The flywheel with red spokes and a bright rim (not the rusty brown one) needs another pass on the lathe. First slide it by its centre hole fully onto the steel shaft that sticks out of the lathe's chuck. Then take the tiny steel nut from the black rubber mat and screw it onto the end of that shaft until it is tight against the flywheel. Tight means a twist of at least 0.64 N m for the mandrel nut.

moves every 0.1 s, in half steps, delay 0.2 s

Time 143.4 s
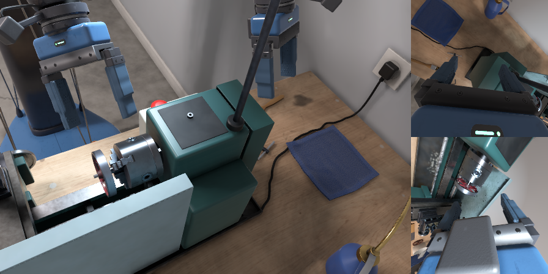C551 R478598332538570440587450496094e393588406 L549600363527589464442485420094e483576439

R545490521458472501500
R547490521458474501500
R547492521458474499500
R545494525458474499500
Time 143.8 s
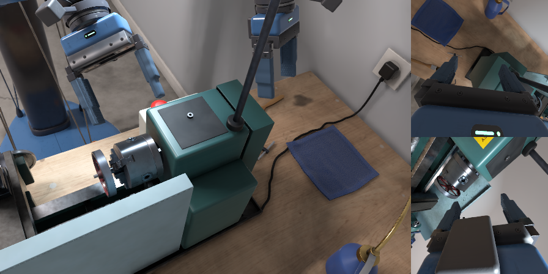C551 R488595337551550429585456530094e391592413 L549600363527589464442485420094e483576439

R543494525456474501500
R543498525456474501500
R539500525458476501500
R535502523460476503500
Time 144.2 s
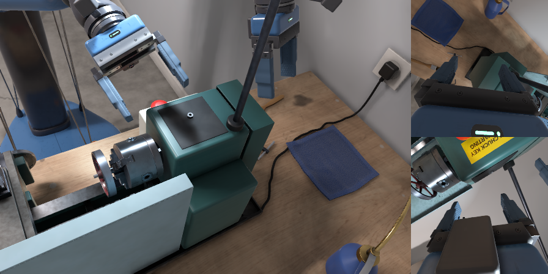C551 R498594342565526428576472558094e389595416 L549600363527589464442485420094e483576439

R529504521464478503500
R522508515470480503500
R516508510476484503500
R510506506484490502500
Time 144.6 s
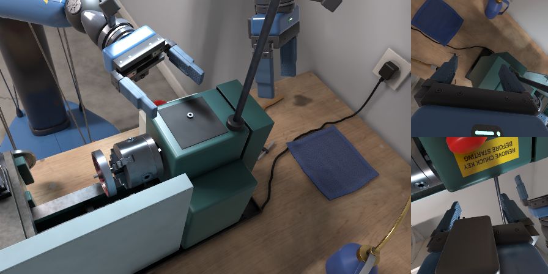C551 R506596347577508436564495576094e388596417 L550600363527589464442485420094e483576439

R506502504492494502500
hold
R500500500498500500500
R498500500
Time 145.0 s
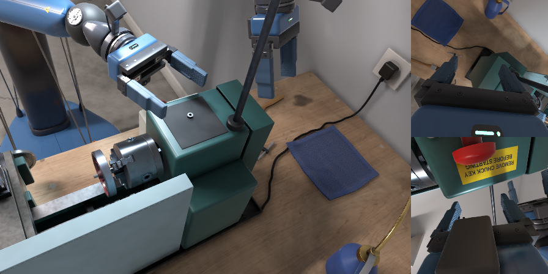C551 R507596347579506439561500579094e388596417 L549600363527589464442485420094e483576439

hold
hold
hold
hold
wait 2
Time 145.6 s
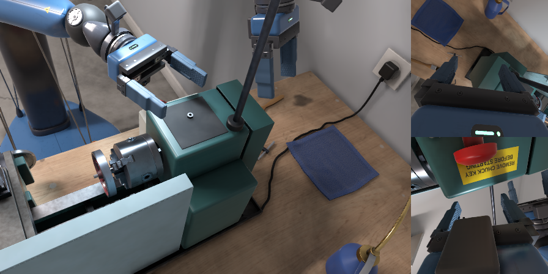C551 R507597347579505439561500579094e388596417 L549600363527589464442485420094e483576439

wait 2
R502502498500500500460
R504504496500500500460
R508508494500500500460
R510510492500500500460
R512512490500500500460
R510512490502500500461
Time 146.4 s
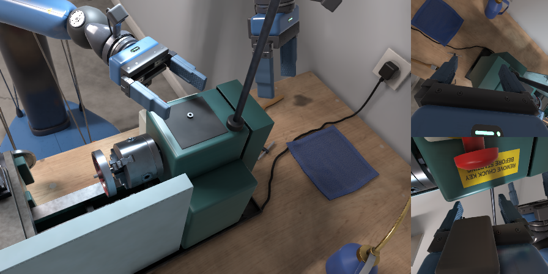C551 R508598346579505439561500579070e390594416 L549600363527589464442485420094e483576439

R508514492
R508514494
R506512496
R502510498
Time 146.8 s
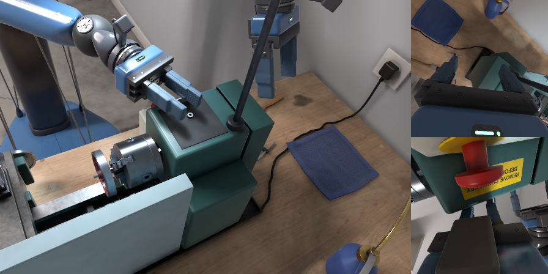C551 R510601344579506439561500579024e392592414 L550600363527589464442485420094e483576439

hold
hold
hold
hold
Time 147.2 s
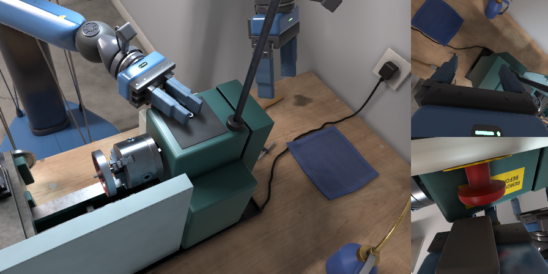C551 R511603344579506439561500579024e393591414 L549600363527589464442485420094e483576439

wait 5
R500500500500500500476
hold
hold
hold
hold
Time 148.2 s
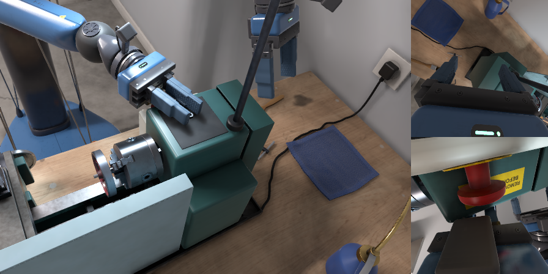C551 R511603344579506439561500579023e393591414 L549600363527589464442485420094e483576439

hold
hold
hold
R500484502
R498472500502502498500 L498500502
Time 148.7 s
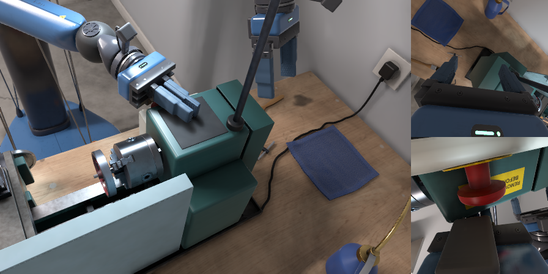C551 R511603344579506439561500579009e393591414 L549600363527589464442485420094e483576439

R496474498512506494500 L494500510498496502500
R492480496524512491500 L486500520496492504500
R484488488532516485500 L467496529492488510500
R475494479536520481500 L447496533488482514500
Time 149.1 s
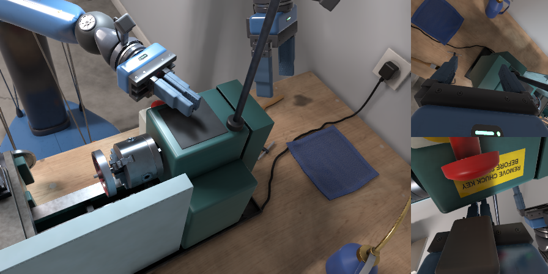C551 R510598343576509436565489575009e393591414 L548600365527589463445483418094e482578441

R463496469539524479500 L425492522484478516500
R453496461539524479500 L406488506482476518500
R443498455537524477500 L396488487480474519500
R437500452537526475500 L395488471478474519500
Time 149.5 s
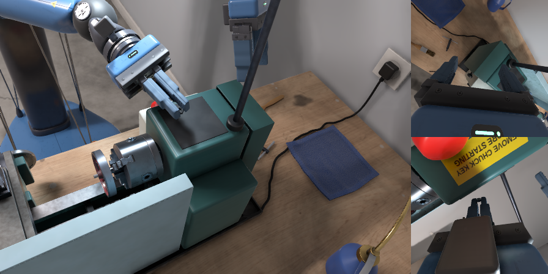C551 R503597337567517428572459557009e392592414 L533598370523587457461467414094e474588447

R435502452537526475500 L395490461478476519500
R435504452535526475500 L399492455478476519500
R435508454535524473500 L403494452476476519500
R437512458535524473500 L405498450474476519500
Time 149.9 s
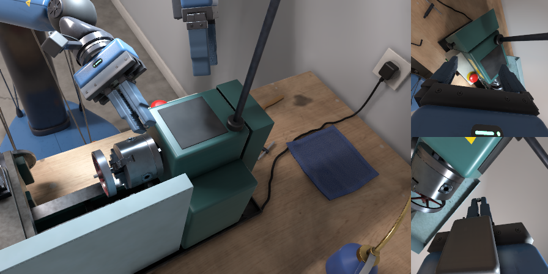C551 R489597326556526421569433527009e387594412 L510596362520582446485449416094e463595448

R439518462537524475500 L407504446471474521500
R445524465537522475500 L411512444469474521500
R453530469539520473500 L425526446468474519500
R461538475539520475500 L443542455468472517500
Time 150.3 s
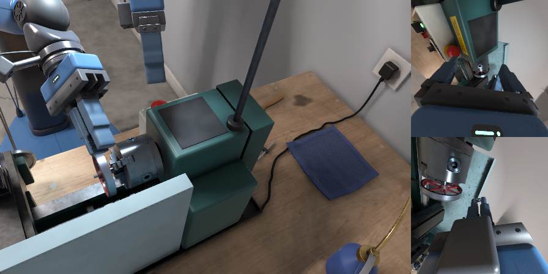C551 R475601318549537421555417495009e383596409 L490597350520572434510431428094e452599451

R472542483537518477500 L471552471472476511500
R484544490537516479500 L498554486478482505500
R492540496532514485500 L510542498486490502500
R498532498524510489500 L512526504494494500500
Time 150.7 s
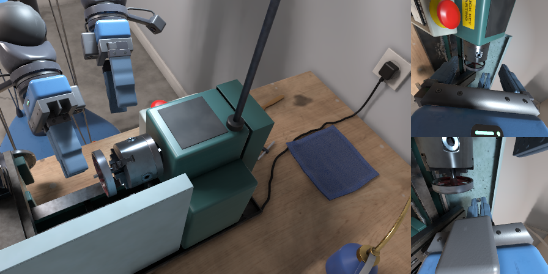C551 R469611313546551427536414464009e381596406 L482608343527559424528420447094e445604458

R498524500516506492500 L508512504
R500512500508502496500 L502502500
R500504500504500498500
hold
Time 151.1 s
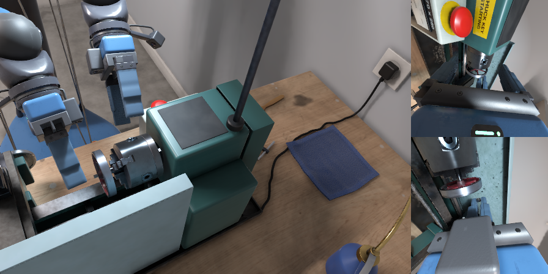C551 R468616313546557432529418451009e381595404 L484611344529557423529418450094e444605461

hold
hold
hold
hold
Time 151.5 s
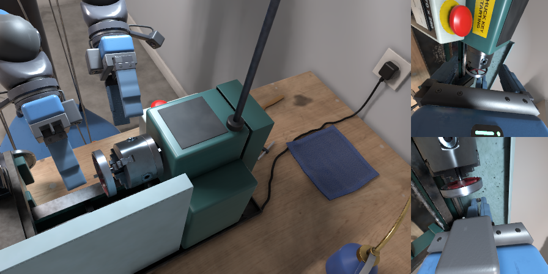C551 R468616313546557432529418450009e381595404 L483611343529557423529418450094e444605460

hold
R500500502
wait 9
R500502502
R502508504
R502514508
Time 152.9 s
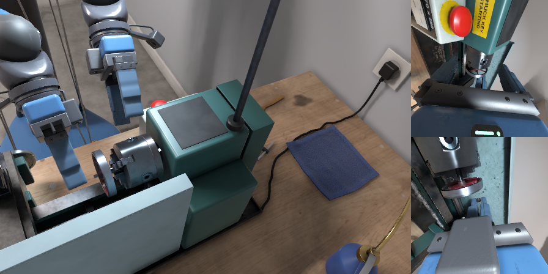C551 R468616313546557432529418450009e381595404 L483611344529557423529418450094e444605460

R500516512
R500518514
R502516512
R504510510
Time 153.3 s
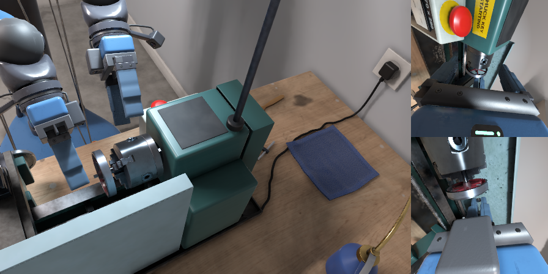C551 R469620315546557432529418450009e380596406 L484611343529557423529418450094e444605460

R506506508
hold
R504500502
R504500504
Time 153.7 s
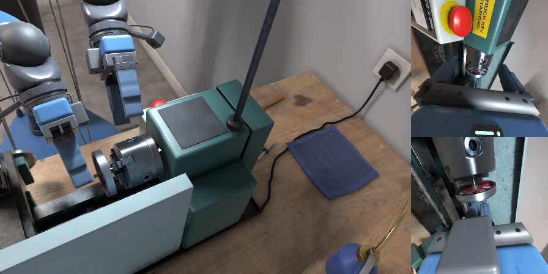C551 R470622317546557432529418450009e380596407 L483611344529557423529418450094e444605460

R504498504
R502498502504500502500
R502498502508500504500
R502500502516500508500
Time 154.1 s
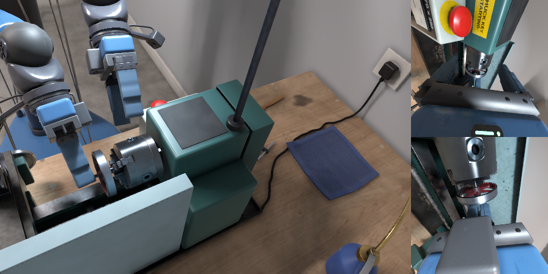C551 R470622317545559433529419449009e381596406 L483611343529557423529418450094e444605460

R502500502526500515500
R502500502534500519500
R502500504537500521500
R500500504537500521500
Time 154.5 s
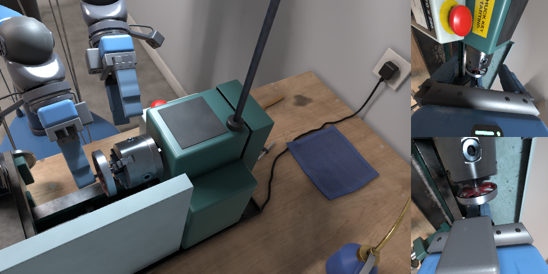C551 R470622318540571442535430438009e387590401 L483611344529557423529418450094e444605460

R502500504537500521500
R502500504536500519500
R502498504530500515500
R502498502520500511500
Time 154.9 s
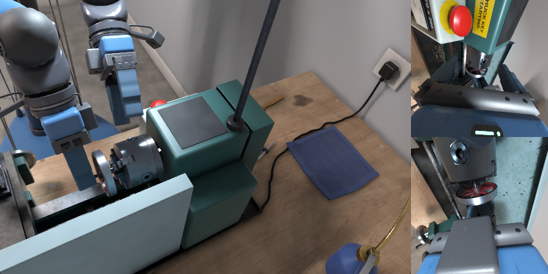C551 R470623318526590465545456422009e396575390 L483611343529557423529418450094e444605460

R500498502512500506500
R498498500
R498498498502500500500
hold
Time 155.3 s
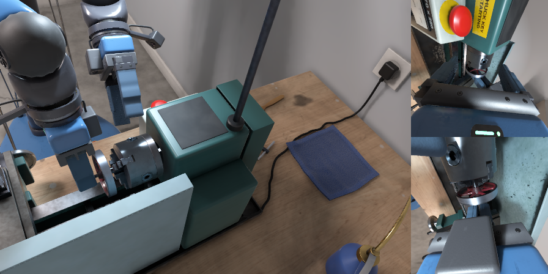C551 R470623318519595477548471417009e399567386 L484611343529557423529418450094e444605460

hold
R498498498500500498513 L502504494
L504510486
L507516478498500500500
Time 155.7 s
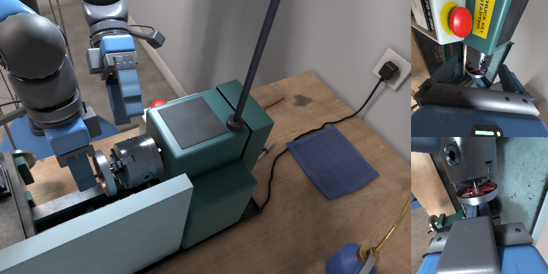C551 R470623318520596478548471417009e399567385 L484611343529557423529418450094e445605460

R498498500496500498500 L509520472
R500500500482500488500 L509518474
R504500502469498479500 L506512482
R502500504463498475500 L504510488
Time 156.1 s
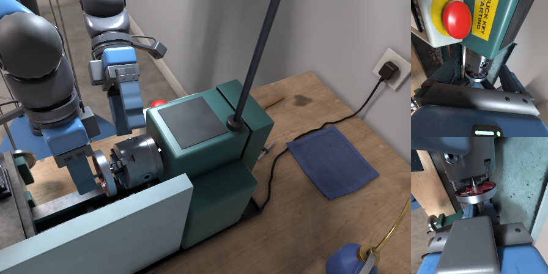C551 R469622318522594475547467418022e396572388 L485615338529557423529418451094e446603457

R502496504461498473500 L504508488
R502496502457500471500 L506510484
R502498498445504471500 L507514480
R500498496435508468500 L509516478
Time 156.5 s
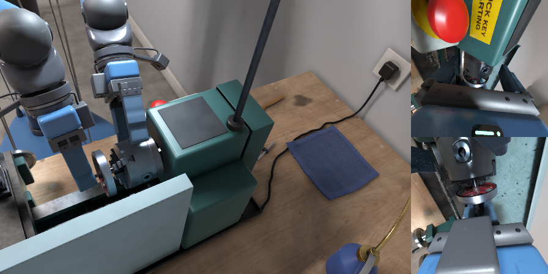C551 R470622318539578451539437432022e386590400 L487617335529556423529418451094e447602454

R498496498439508470500 L507514480
R500496502451504477500 L504510486
R500498502461502479500 L504508490
R502498504474500485500 L502504492
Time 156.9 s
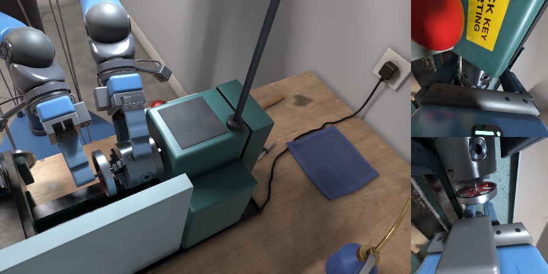C551 R470621318548540422520408466022e377600412 L488621330529557423529418451094e448600451

R502500504488500494500
hold
hold
hold
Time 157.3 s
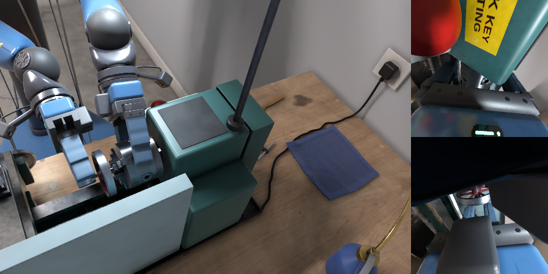C551 R470621318551522417511403481022e376601413 L489622329529556423529418451094e448600450

hold
hold
hold
R498500498
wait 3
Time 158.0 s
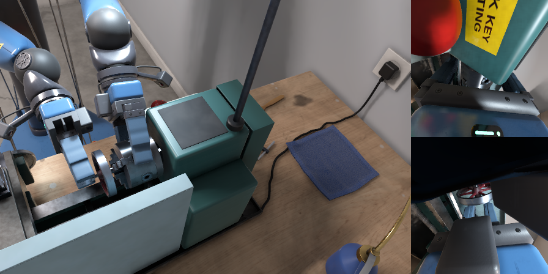C551 R470621318551522417511403481022e376601413 L489622329529556423529418451094e448600450

R500498502500500500478 L500498502500500500460
R500498502502500500500 L500498502500500500460
R500500500508500504500 L500500500500500500460
R500500498518500510500
R500500498530498517500 L500500500500500500460
R500502500539496521500 L500500500500500500490
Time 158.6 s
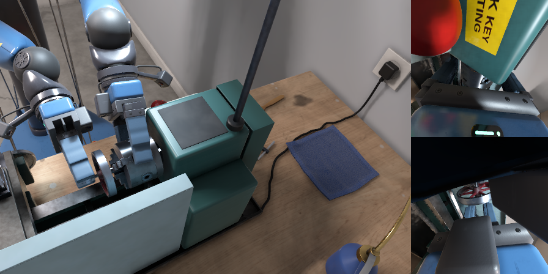C551 R470621318550527418514404476010e376600413 L489622329529556423529418451082e448600450

R500502500549494525500 L500500500500502498490
R500504500565492530500 L500500500500502498490
R500504502569490530500
R500502502557492523500
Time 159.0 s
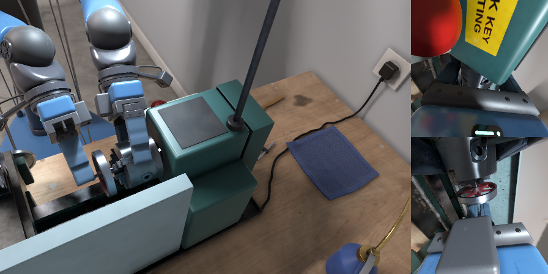C551 R470622318545560434530420448009e383594404 L489622329529556422529418451081e448600450

R500502502540494515500
R500500502520498507500
hold
hold
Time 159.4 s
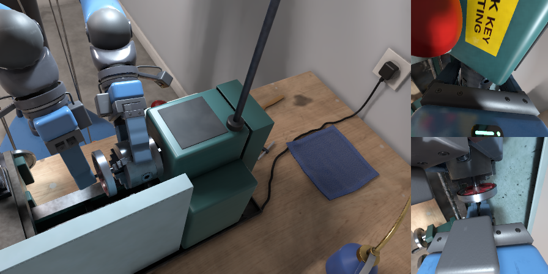C551 R470622318537586465544451425009e390582392 L489622329529556422529418451081e448600450

hold
hold
R500498500500498500513
hold
R500498500492502496500
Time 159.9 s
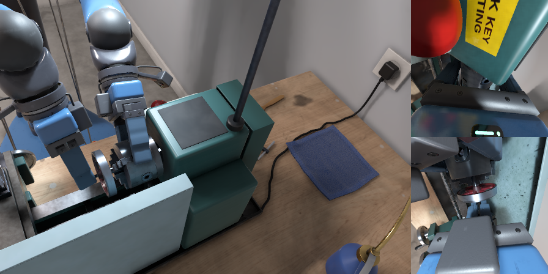C551 R470622318537586466544451425009e390582393 L489622329529556422529418451081e448600450

R500498500480504491500
R500500498460506485500
R500498498443508477500
R500498498437508472500
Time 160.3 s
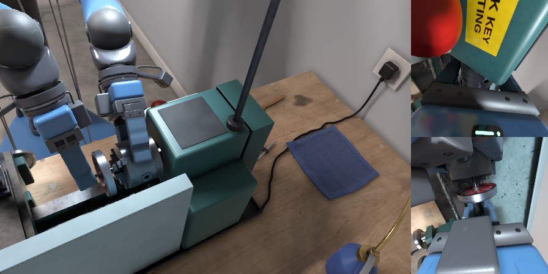C551 R470622318541577451539437433022e387589399 L489622329529556422529418451081e448600450

R500494498437508470500
R500494500445506471500
R500498502459504477500
R502498502466502481500
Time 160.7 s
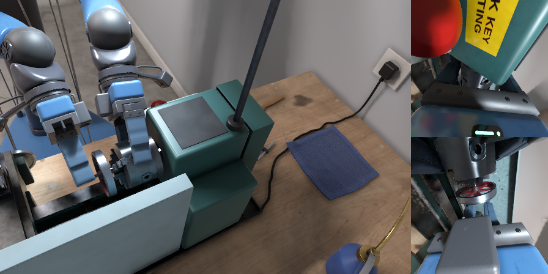C551 R470621318549538422519408467022e377600411 L489622329529556422529418451081e448600450

R502500502478500489500
hold
hold
R500500500500500500478
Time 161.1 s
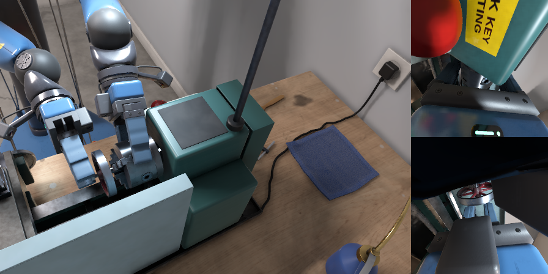C551 R470621318551521417511402482022e376601413 L489622329529556422529418451081e448600450

R500500498502500500500
R498500498508500504500
R498498498516500510500
R498500498530500517500
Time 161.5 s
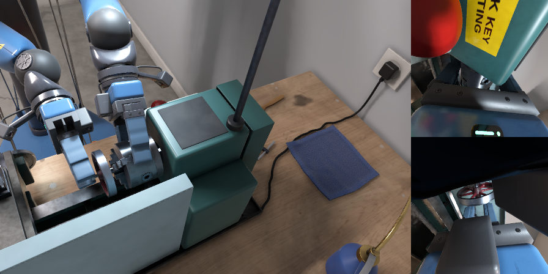C551 R470621318551524417512403480011e376601413 L489622329529556422529418451081e448600450

R500502500539498521500
R500502500547496523500
R500504500561492528500
R500504500569488530500
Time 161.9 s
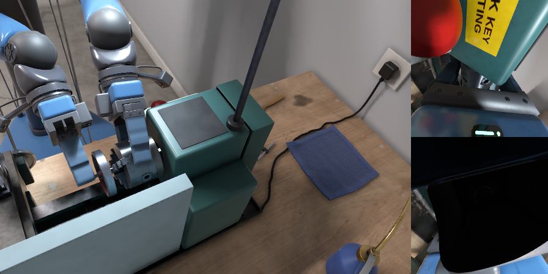C551 R470622318546558432528419449009e380597408 L489622329529556422529418451081e448600450

R500502502561490526500
R500502502546494519500
R500500502524498509500
hold
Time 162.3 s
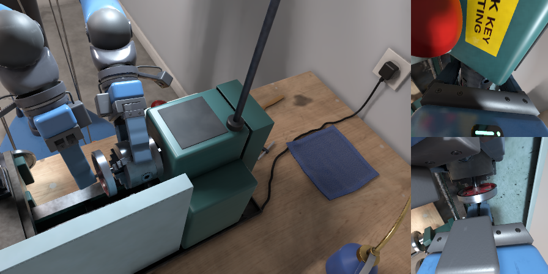C551 R470622318538585463543449426009e390583393 L489622329529556422529418451081e448600450

hold
R500498500500500500500
R500498500500500500513
hold
hold
